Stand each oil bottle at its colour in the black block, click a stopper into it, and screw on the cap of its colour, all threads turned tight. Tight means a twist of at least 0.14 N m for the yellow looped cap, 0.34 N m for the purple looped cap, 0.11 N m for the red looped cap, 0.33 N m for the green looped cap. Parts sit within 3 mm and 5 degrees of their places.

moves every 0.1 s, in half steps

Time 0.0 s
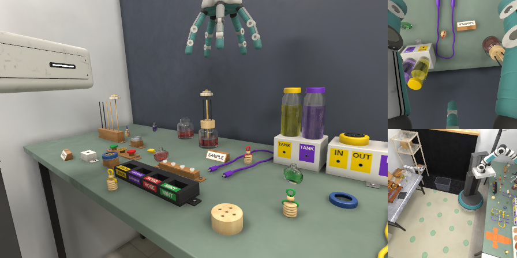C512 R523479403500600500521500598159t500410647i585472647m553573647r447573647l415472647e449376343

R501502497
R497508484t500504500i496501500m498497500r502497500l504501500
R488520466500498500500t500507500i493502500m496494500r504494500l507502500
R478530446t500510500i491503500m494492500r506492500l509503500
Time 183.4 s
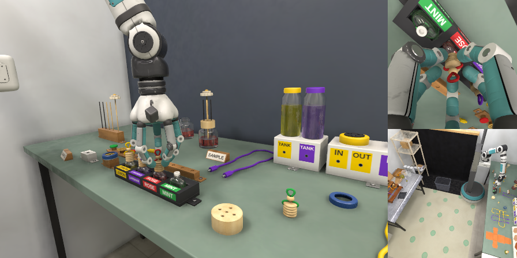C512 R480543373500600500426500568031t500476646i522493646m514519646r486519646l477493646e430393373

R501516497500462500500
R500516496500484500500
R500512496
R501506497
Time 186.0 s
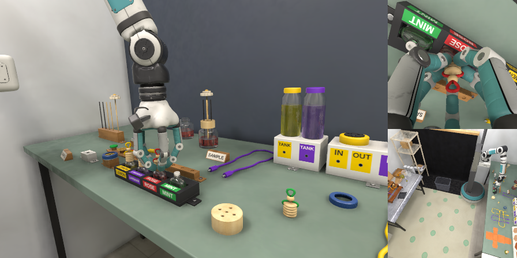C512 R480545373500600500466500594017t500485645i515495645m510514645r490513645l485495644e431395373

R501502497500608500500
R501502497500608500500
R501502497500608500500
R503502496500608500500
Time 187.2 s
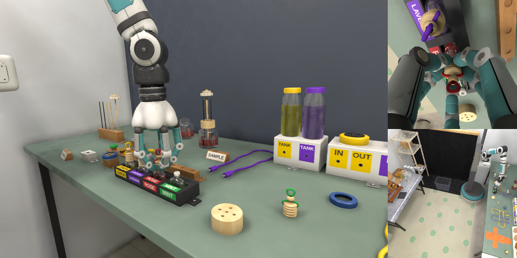C512 R479546373499600500592501461017t500485645i515495645m510514645r490513645l485495644e431395373

R503502496502604499500
R503502496502602499500
R503502496500596500500
R503502496500586500500
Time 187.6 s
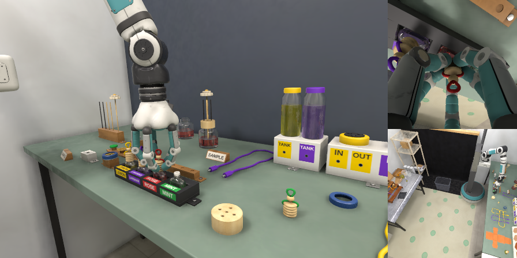C512 R479546373500600500531500405017t500485645i515495645m510514645r490513645l485495644e432395373

R503502496500574500500
R500502496499566498500
R500504496499558498500
R501504497500552500500
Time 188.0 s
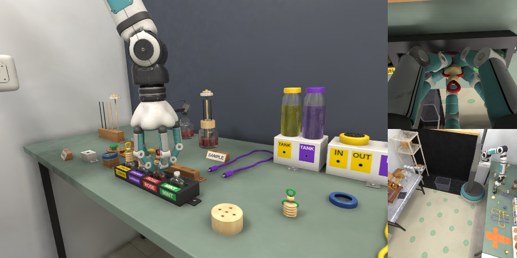C512 R479546373500600500481500402017t500485645i515495645m510514645r490513645l485495644e431395373

R503502496500546500500
R502502495500540500500
R500502496500534500500t500514491i481507488m488483487r513482486l517505490
R501502497500532500500t500516490i479508486m486481485r514480484l519505488
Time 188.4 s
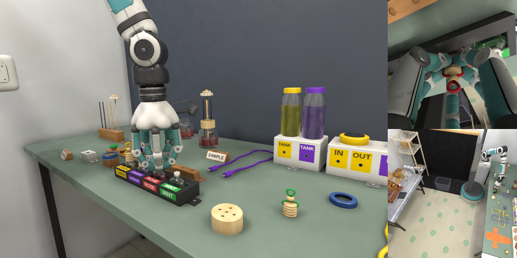C512 R479546373500600500452500412017t500485645i515494645m510513645r490513645l485496644e432395373

R501504497500528500500
R502504495500524500500
R500504496500522500500
R501504497500520500500i479510486m484483486r512479485l520503488
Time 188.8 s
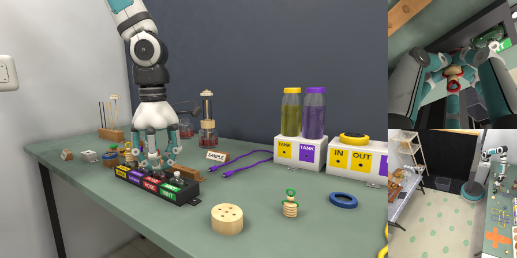C512 R479546373500600500436500423017t500485645i515494645m511512645r491514645l485496644e432395373

R501504497500520500500
R500504496500520500500
R500504496500518500500i479511485m483483485r511478485l520501489
R500504496500518500500
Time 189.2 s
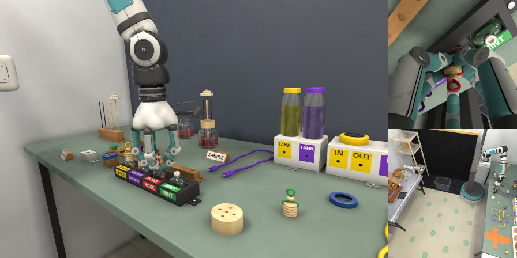C512 R479546373500600500426500433017t500485645i515493645m512512645r492514645l485496644e432395373

R500504496500520500500
R501504497500520500500
R501504497500516500500i480512485m483484485r510478485l520501488
R500504496500510500500
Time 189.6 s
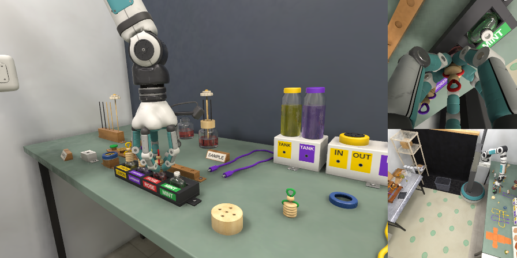C512 R480546373500600500418500443017t500484645i515493645m512512645r492514645l485496645e432395373

R500504496500506500500
Ri480514485m481485485r509477485l520499489
hold
hold
R500504496500492500500t500512493i485508490m487488490r507484490l514500492
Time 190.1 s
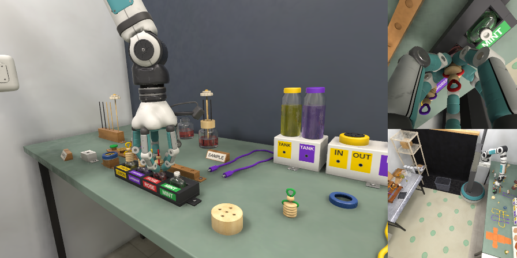C512 R480546373500600500417500444017t500484645i515493645m512512645r492514645l485496645e432395373

R500504496500480500500t500504498i495503497m496497497r502495497l504500498
R501504497500478500500t500499500i501500500m501500500r500501500l499500500
R503504496500482500500
R500504496500488500500t500499500m500500499r500501500
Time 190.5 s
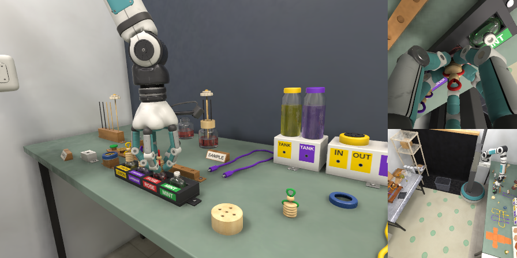C512 R480546373500600500426500433021t500483646i517493646m513514646r491516646l484496645e432395373

Ri500500499l499500500
Rt500497500i502499500m502502500r498502500l497499500
Rt500492500i507498500m504506501r495506500l492497501
Rt500492500i508499500m503508501r494506500l492497501
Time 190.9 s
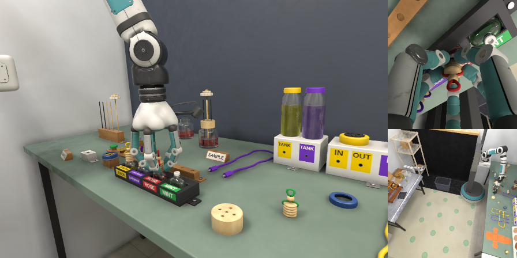C512 R480546373500600500427500431024t500481646i518492646m514515645r490517645l482495645e432395373

R501502497i506500501m501505501r496504501
R501494497t500498501
R501474497r499500501l499499501
R501452497
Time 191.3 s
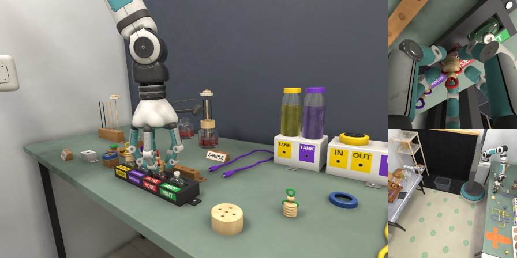C512 R480544373500600500427500431037t500474647i525492647m516521646r485522646l475493646e430393373

R501432497
R511432490500490500500
R541454475501464502500
R569480464501440502500m500501500
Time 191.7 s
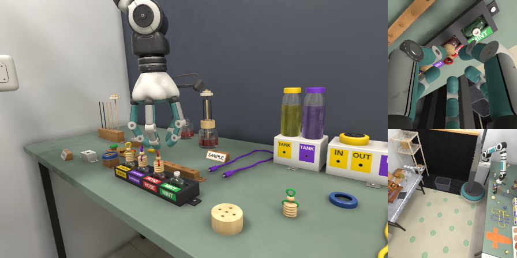C512 R483530371500600500436500423037t500474647i526492647m516521646r485521647l474492647e424387372

R580498459501430502500
R581504456500428500500
R581506456500428500500
R580508459502428499500
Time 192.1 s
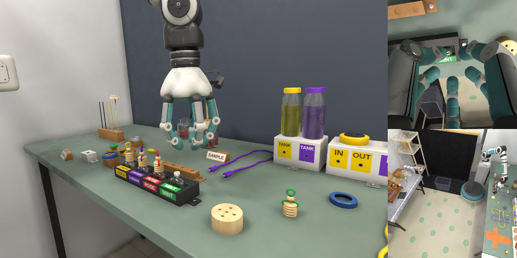C512 R501530362499600500484500401037t500474647i526492647m516522646r485521647l475492647e431395368

R579510457501428497500
R579512457499426498500
R581510456500426500500
R582510458500428500500
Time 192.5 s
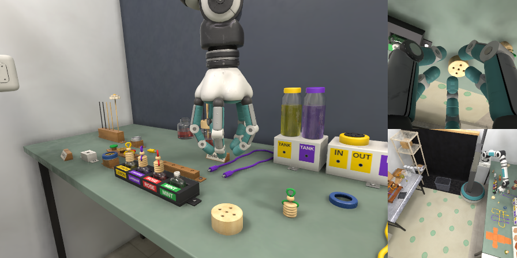C512 R518532353499600500538500407038t500474647i526492647m516522646r485521647l475492647e440408364

R580510459501428497500
R579510457501428497500
R579510457499430498500
R573510462499436498500
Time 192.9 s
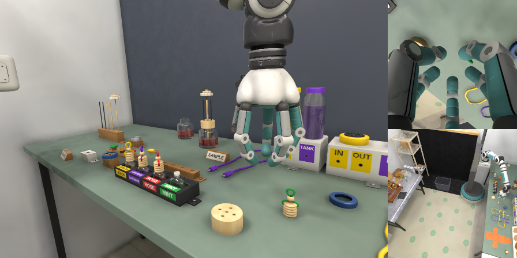C512 R535533345500600500580501440038t500474647i526492647m516522646r485521647l475492647e447425360

R557508470499450498500
R537504480499468498500
R519502489
hold
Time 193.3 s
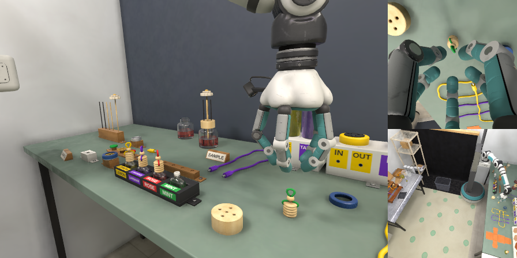C512 R543534341500600500593500462038t500474647i526492647m516522646r485521647l475492647e450437358

R503502496500500500500
hold
hold
hold
R504522498
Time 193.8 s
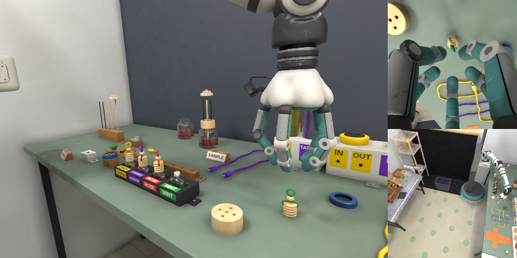C512 R543534341500600500593500462038t500474647i526492647m516522646r485521647l475492647e450438358

R504540498
R504556498
R503558496
R503560496
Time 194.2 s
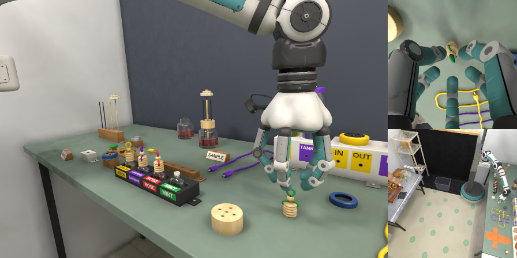C512 R543544341500600500593500462038t500474647i526492647m516522646r485521647l475492647e451445358

R503554496
R503546496
R503532496
R503526496
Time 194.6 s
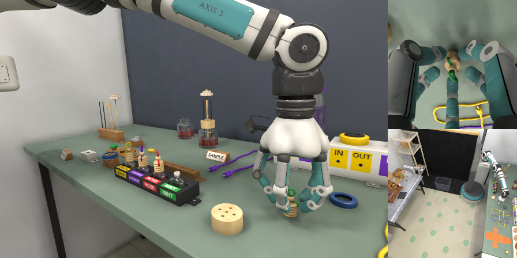C512 R543553341500600500593500462038t500474647i526492647m516522646r485521647l475492647e452453358

R504522498
R504518498
hold
hold
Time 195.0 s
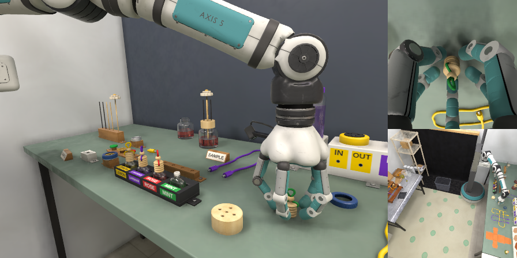C512 R543556341500600500593500462038t500474647i526492647m516522646r485521647l475492647e452456358

hold
Rt500504500i497501500m498498500r502497500l504501500
R502502495t500507500i493502500m496495500r504494500l507502500
Rt500505500i490503500m494492500r503496500l505501500
Rt500506500i495502500m497496500r503496500l506502500
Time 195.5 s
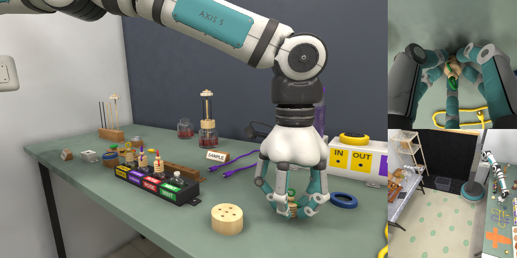C512 R543556341500600500593500462027t500479647i520493647m513518647r488517647l479493647e452456358

Rt500505500i495502500m497496500r503496500l505502500
Rt500503498i496501498m498497498r502497498l504501498
Rt500506496i490503495m494492495r506492495l509503495
Rt500509495i486504492m491488492r508488492l513504492
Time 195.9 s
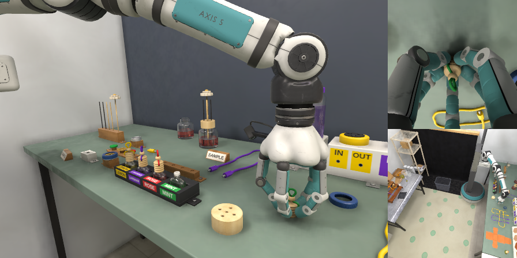C512 R543556341500600500593500462020t500483646i516495646m510515646r489515646l483495646e452456358

Rt500510495i486505492m492488492r509488492l514505492
hold
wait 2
Rr508489493l513504493
hold
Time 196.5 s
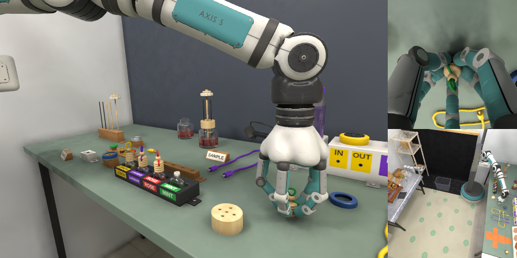C512 R543556341500600500593500462018t500483646i515495646m510514645r490514646l484495646e452456358

R505504497
hold
hold
hold
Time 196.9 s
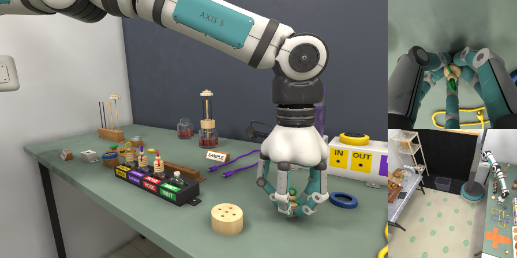C512 R543556341500600500593500462018t500483646i515495646m510514645r490514646l484495646e452456358

R501480497500498500500
R496452500500492500500
R481430507502470499500
R464428513503448501500
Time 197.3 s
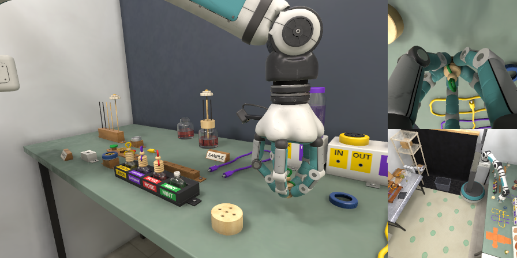C512 R540545342501600500597500477018t500483646i515495646m510514645r490514646l484495646e451443358

R451442518500432500500
R445462520500424500500
R442478522501422502500
R442488522499422503500
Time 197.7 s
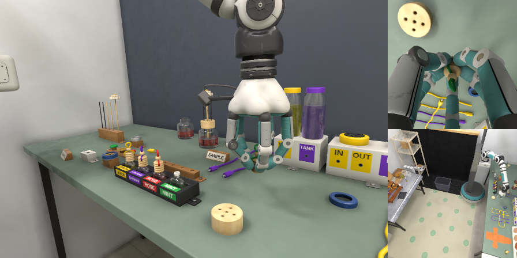C512 R528536347501600500595499532018t500483646i515495646m510514645r490514646l484495646e446421360

R442494522499420503500
R442496522501420502500
R444498521501420502500
R444498521500420500500
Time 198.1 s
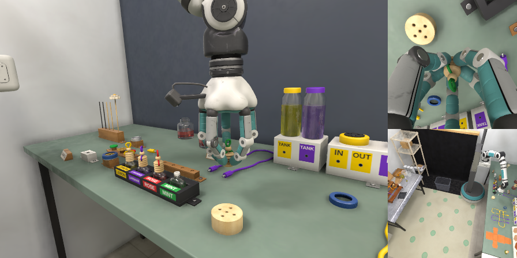C512 R515535352500600500560500580018t500483646i515495646m510514645r490514646l484495646e440409363

R444498521500422500500
R442496522501422502500
R442496522501420502500
R444498521501420502500
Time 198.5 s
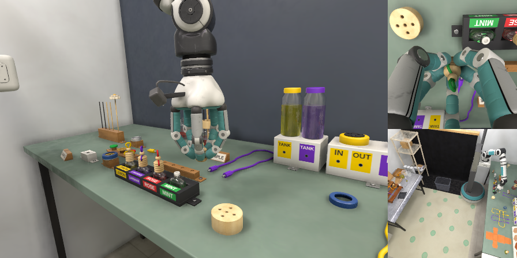C512 R503534358500600500504500600018t500483646i515495646m510514645r490514646l484495646e435400365

R444498521501422502500
R447498519500426500500
R457500517500440500500
R470500511501458502500
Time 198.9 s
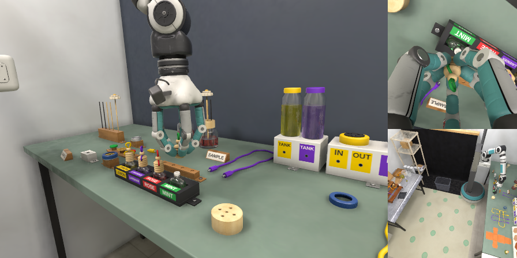C512 R492533362500600499457501590018t500483646i515495646m510514645r490514646l484495646e429393368

R484500503501478502500
Rt500508496i486505492m494488493
hold
R501502497500500500500
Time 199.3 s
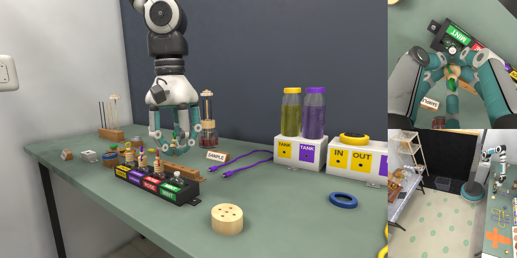C512 R491533363500600500451500587018t500483646i515495646m510514645r490514646l484495646e428392368

R501504497t500505498i490504495m496492496r505493496l508503496
R502514499
R502524499t500506497i490504494
R502534499
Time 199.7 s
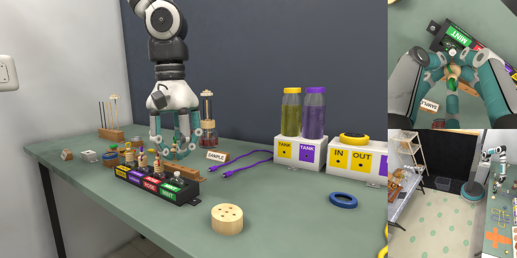C512 R491536363500600499451500587019t500483646i516495646m510514646r490514646l483495646e430394368

R501536497
R501532497502498499500
R501526497502496499500
R501518497500484500500
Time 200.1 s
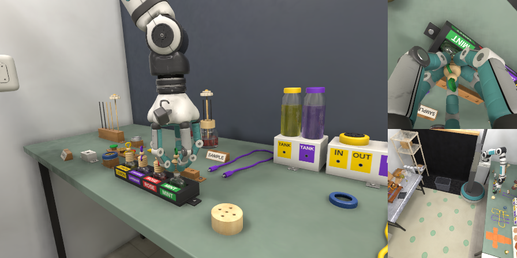C512 R491542363500600500448500586019t500483646i515495646m510514646r490514646l483495646e433398368

R499512498500472500500
R501510497500464500500
R500510496500462500500
R500510496500462500500m494491495r506492495l509502495
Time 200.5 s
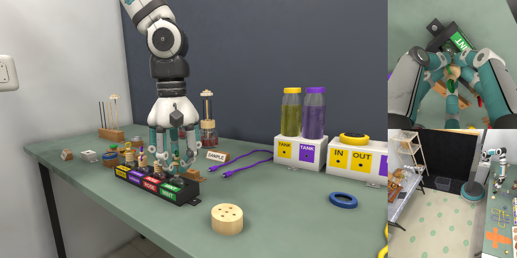C512 R491543363500600500428500569019t500484646i515496645m510514646r489514646l483494646e434399368

R500510496500464500500t500507497i489504494m494490494r508490494l511503494
R501512497500464500500t500508496i487503493m494489493r509489492l513504493
R501514497500464500500m494488493r510489492l513506493
R499514498500468500500r511489492
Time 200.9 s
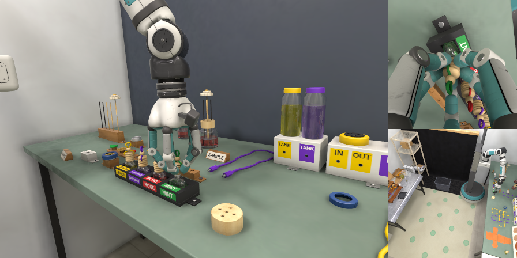C512 R491544363500600499412501548018t500484646i514496645m509514645r488513646l483493646e434399368

R498514496501474502500
R498514496503480501500i488502494l513507492
R499514498502486499500
R499514498500492500500
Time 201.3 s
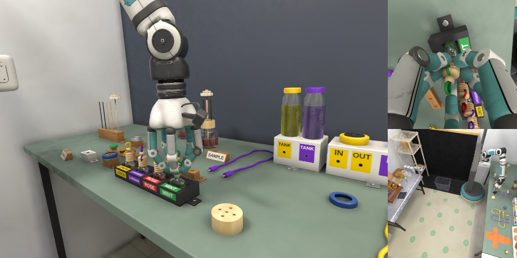C512 R491544363500600499407501536018t500484645i514496644m508514645r488513646l483493646e434399368

hold
Rt499508496i488501495m496488494r512490492l513508492
hold
R498512496
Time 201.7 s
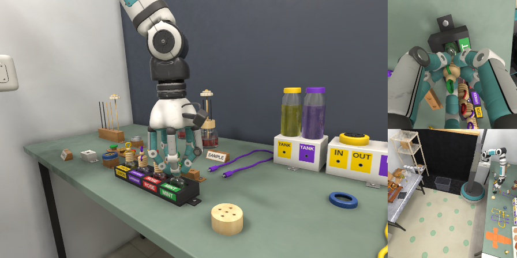C512 R491545363500600499406500535018t500484646i515495646m510513645r490514646l484495646e435399368

R498500496
R498484496t499507496i488502494m493491494r508490493l511505494
R501478497502508499500t499506496i489503494m492492494r506491494l509503495
R501476497502518499500t499505497i491503495m493494495r505492495l508502496
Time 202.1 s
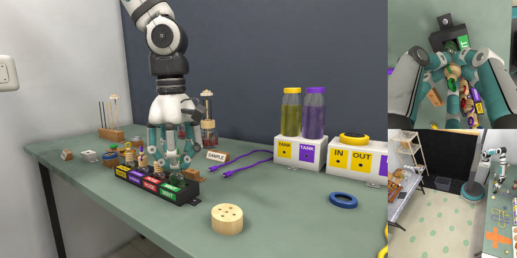C512 R491541363500600500408500539018t500483646i515494646m511513646r491514645l484496646e433398368

R501480497500528500500t499506497
R501484497500534500500t499506497
R501486497501536502500t499506497
R501486497501536502500
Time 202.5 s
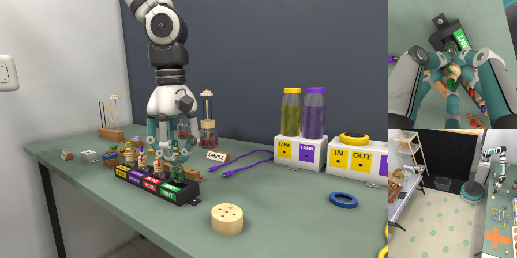C512 R491538363500600500418500558018t500483646i516494646m511513646r491514646l484495646e431395368

R501488497500536500500
R499488498500538500500
R501488497500538500500i491503495m493494496r505492495l509502496
R501490497500534500500
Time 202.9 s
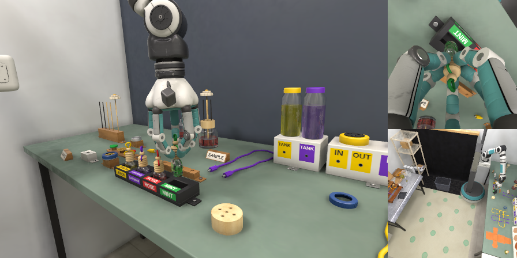C512 R491534363500600500438500578018t500483646i516494646m511513646r490514646l484495646e429393368

R500494496500526500500
R500496496500520500500
R501498497
hold
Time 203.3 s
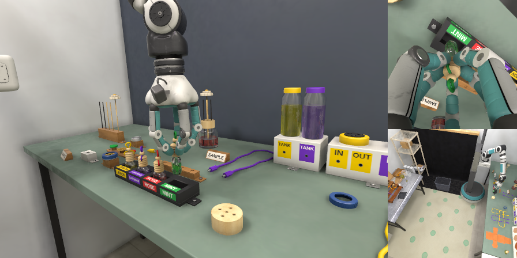C512 R491533363500600500450501587018t500483646i515495646m510513646r490514646l483494646e428392368

hold
hold
R500512496
R499524494500502500500
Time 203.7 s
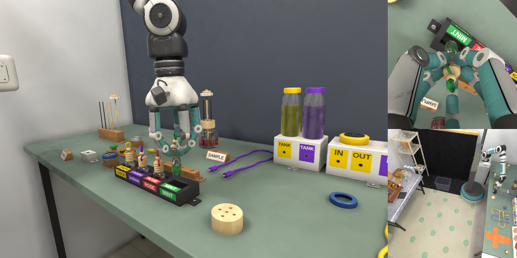C512 R491534363500600499450501587018t500483646i515495646m510513646r490514646l483494646e429393368

R500534496
R499538498
R499532498
R501526497500498500500
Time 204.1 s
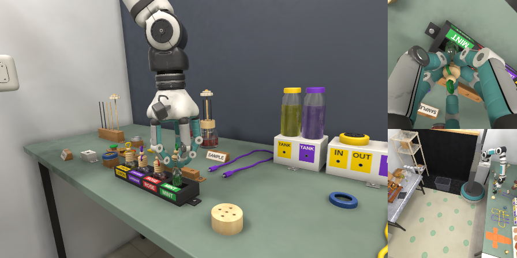C512 R491540363500600499451501587018t500483645i515495645m509513645r489514646l483495646e432396368

R498524496501484502500i491502496m493493495r507492495l511502495
R497524495501470502500t500507496i489504494m494491494r508490493l512504493
R495526494501464502500t500508496i488504494m494489494r509489493l513505492
R495528494501462502500t500508496i488503493m494489493r510489492l514505491
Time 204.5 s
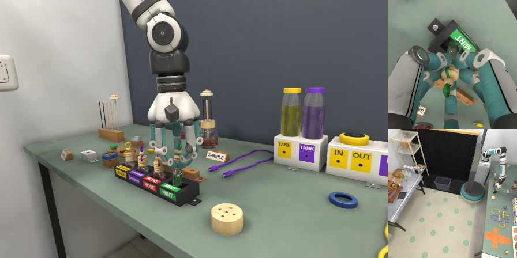C512 R491541363501600500433501575018t500485644i513498644m506515644r486513646l482493646e433397368

R495526494501462502500m495488494l515505492
R493528495501462502500i489501495l515506492
R493528495501462502500
R492528493501464502500
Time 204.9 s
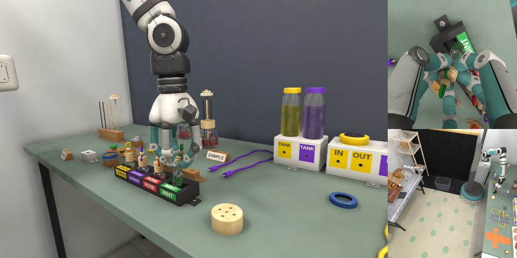C512 R492542363501600500417501556018t500485644i512500642m503515643r483512646l482491647e433398368

R490528494501468502500
R490528494501474502500
R490530494499478503500
R489530492499484503500
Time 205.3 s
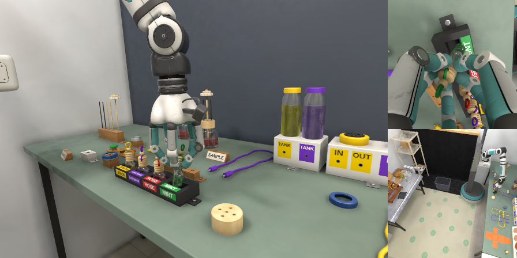C512 R492542364501600499407501538020t500485644i511500642m500516642r480510646l482489647e434398368

R489528492501490502500
hold
hold
hold
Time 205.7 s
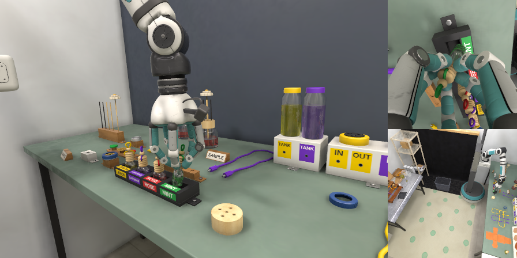C512 R492542363501600500406501535020t500485644i511500642m500516642r480510646l482489647e434398368

hold
hold
R489518492
R489506492499502503500
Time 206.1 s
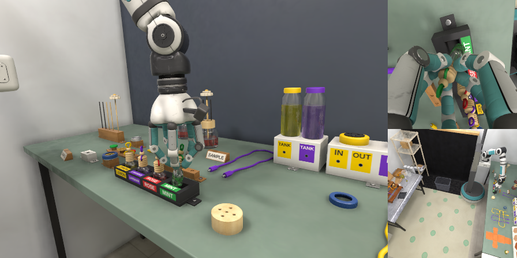C512 R492542363501600500407501536019t500485644i511500643m501516643r481510646l482490647e433398368

R490498494501508502500
R493492495501516502500
R496488497500526500500t500508496i489501494m497488494r513491493l515508492
R499484498500534500500t500507497i490503494m494491495r509491495l512504494
